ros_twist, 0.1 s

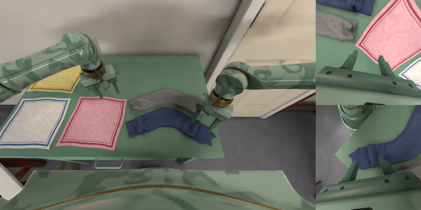R 330 -177 848, -29 18 -94, 54 84 0, 60. L 457 209 881, -1 -1 -100, -39 92 -1, 60. Base. Head 0 60. Camera 155 0 1301, 50 0 -87, 0 -100 0

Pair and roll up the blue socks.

right_twist: {linear: {x: -0.022, y: 0.036, z: -0.055}, angular: {x: 0.17, y: 0.15, z: 0.00}}
right_gripper: {position: 0.060}
left_twist: {linear: {x: 0.000, y: 0.000, z: 0.000}, angular: {x: 0.00, y: 0.00, z: 0.00}}
left_gripper: {position: 0.060}
cmd_vel: {linear: {x: 0.000, y: 0.000}, angular: {z: 0.00}}
head: {pan: 0.00, tilt: 0.00}
